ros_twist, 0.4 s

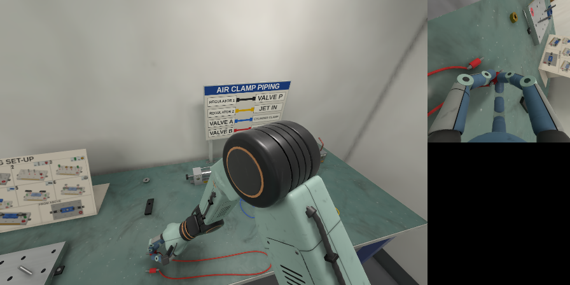R 359 332 906, 6 78 -62, 89 24 39, 6, tips 0 -14 147, 4 3 142, -10 7 146. Base. Head -13 33. Camera 60 190 1528, 81 -19 -55, -23 -97 0

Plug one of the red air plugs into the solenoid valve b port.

twist: {linear: {x: 0.039, y: -0.063, z: 0.105}, angular: {x: 0.00, y: 0.00, z: -0.03}}
gripper: {position: 0.000}
thumb: {thumb_x: 0.000, thumb_y: 0.000, thumb_z: 0.000}
index: {index_x: 0.003, index_y: 0.000, index_z: 0.003}
middle: {middle_x: -0.003, middle_y: -0.001, middle_z: 0.002}
cmd_vel: {linear: {x: 0.000, y: 0.000}, angular: {z: 0.000}}
head: {pan: 0.00, tilt: 0.00}
